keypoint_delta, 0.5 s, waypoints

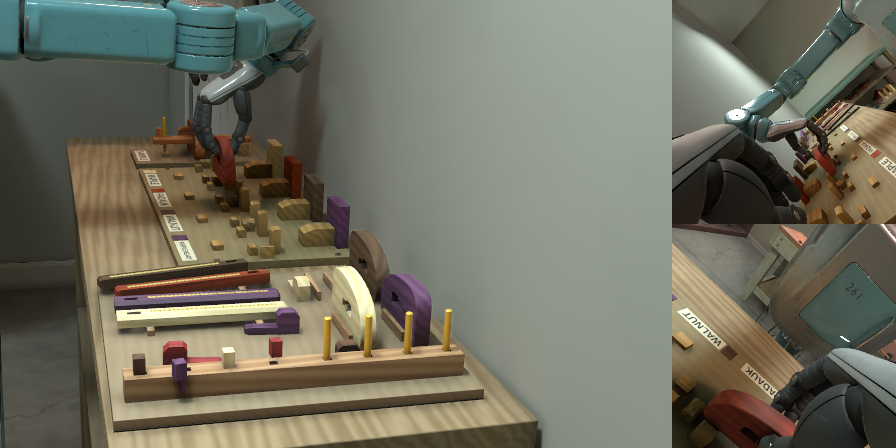R -167 332 1537, 0 100 0, -96 0 -27, 13, tips 15 32 124, 24 60 125, 7 60 125. L -249 261 1824, 19 85 -49, -31 53 79, 5, tips 15 -37 124, 21 -56 125, 4 -57 125. Base. Camera 424, 1 28 96, 100 -4 0

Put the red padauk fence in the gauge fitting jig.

R501526500487499497511499504t502513496i499494498m500495498 L500500500499502504501497497t500500500i500500500m500500499
